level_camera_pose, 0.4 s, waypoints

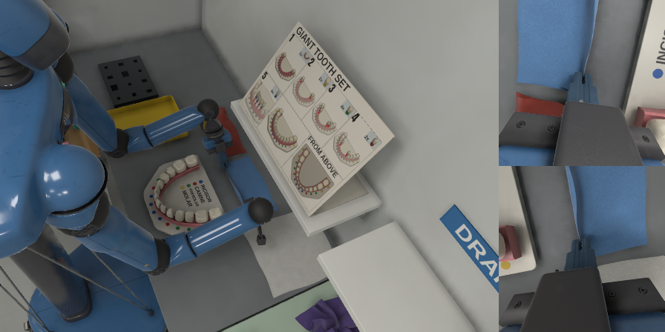R 128 1225 675, -5 90 44, 90 -15 41, 3. L 37 1224 873, 30 90 -33, -90 15 -41, 3. Base. Camera 1252, 9 81 58, 99 -10 0
R532806419495590544590485541003 L509806468530590467410515459003 B500500500

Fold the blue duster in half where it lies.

R531807419493590543590488541026 L509807468528590466410513459026 B500501500
